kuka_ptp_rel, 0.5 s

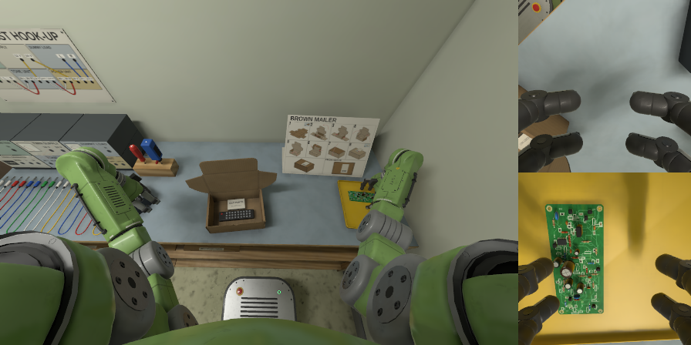R joints 35 16 42 38 138 120 -73, 494 -497 55, -3 0 -100, -100 7 3, 82, tips 18 -48 146, 18 49 147, -18 49 146, -18 -49 146. L joints 41 -25 87 53 126 154 -50, 400 416 180, 10 -13 -99, 62 78 -4, 34, tips 18 25 131, 18 -25 131, -18 -25 130, -18 25 130. Torso joints 796. Base. Camera 106 1 782, 58 1 -81, 2 -100 0

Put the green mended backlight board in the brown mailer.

R: PTP_REL {A1 -1.12, A2 5.42, A3 -3.39, A4 -1.97, A5 1.89, A6 -1.82, A7 2.26}
R: GRIP(58.8)
R: SET_thumb({thumb_x 0.0, thumb_y 6.7, thumb_z -7.6})
R: SET_index({index_x 0.0, index_y -8.7, index_z -10.9})
R: SET_middle({middle_x 0.0, middle_y -8.0, middle_z -9.3})
R: SET_ring({ring_x 0.0, ring_y 8.8, ring_z -10.2})
L: GRIP(34.6)
